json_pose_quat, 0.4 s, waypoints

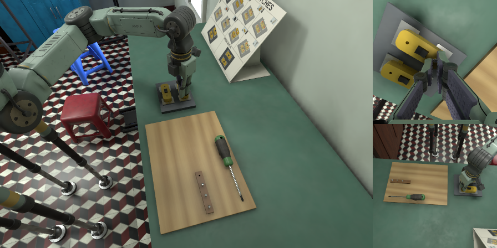R 684 156 55, 0 0 -100, 65 -76 0, 6. Camera 651 -358 552, 5 58 -81, 99 -11 -2
{"arm": {"position": [0.684, 0.156, 0.055], "rotation": [0.000, 0.939, 0.344, -0.002], "gripper": 0.006}}

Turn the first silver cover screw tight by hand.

{"arm": {"position": [0.685, 0.156, 0.054], "rotation": [0.001, 0.935, 0.354, 0.000], "gripper": 0.021}}
